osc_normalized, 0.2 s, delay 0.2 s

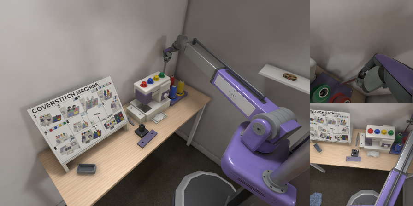R 838 -360 295, -2 -1 -100, 99 -16 -2, 0, tips 16 39 121, 17 61 122, 7 32 70, -8 29 65, -17 31 57. Base. Camera 203 705 921, 41 -63 -66, -79 -61 8

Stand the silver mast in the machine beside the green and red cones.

[0.001, -0.003, -0.014, 0.000, 0.000, 0.000, 1.00, 0.000, 0.000, 0.000, 0.000, 0.000, 0.000, 0.000, 0.000, 0.000, 0.000, 0.000, 0.000, 0.000, 0.000, 0.000, 0.000, 0.000, 0.000]
